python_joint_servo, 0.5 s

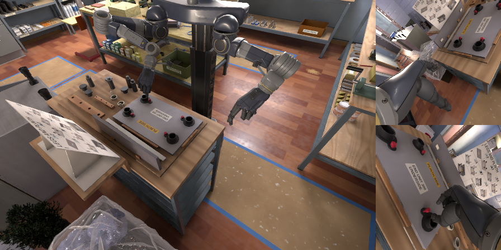R joints 37 105 -105 132 47 -73 83, 392 -109 958, 11 -20 -97, 94 34 4, 16, tips 15 25 124, 15 69 126, 6 43 74, -10 40 66, -21 39 60. L joints 82 81 -59 80 100 -91 -39, 449 440 1068, 0 0 -100, -79 62 0, 96, tips 15 12 123, 23 -106 124, 6 -106 125, -10 -40 66, -22 -39 60. Torso joints 566. Base. Camera 1001 509 1605, -57 -34 -75, -48 88 -4
right.servo_j([0.651, 1.827, -1.839, 2.308, 0.829, -1.279, 1.452])
right.gripper.move(0.016)
right.move_thumb(0.015, 0.025, 0.124)
right.move_index(0.015, 0.069, 0.126)
right.move_middle(0.006, 0.043, 0.074)
right.move_ring(-0.010, 0.040, 0.066)
right.move_little(-0.021, 0.039, 0.060)
left.servo_j([1.425, 1.414, -1.029, 1.401, 1.743, -1.584, -0.685])
left.gripper.move(0.096)
left.move_thumb(0.015, 0.012, 0.123)
left.move_index(0.023, -0.106, 0.124)
left.move_middle(0.006, -0.106, 0.125)
left.move_ring(-0.010, -0.040, 0.066)
left.move_little(-0.022, -0.039, 0.060)
torso.move(0.566)
base.move(0.000, 0.000, 0.000)

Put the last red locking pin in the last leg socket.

right.servo_j([0.951, 1.735, -1.767, 2.326, 0.844, -0.991, 1.273])
right.gripper.move(0.015)
left.servo_j([1.426, 1.409, -1.032, 1.402, 1.738, -1.581, -0.687])
left.move_little(-0.021, -0.039, 0.059)
torso.move(0.568)
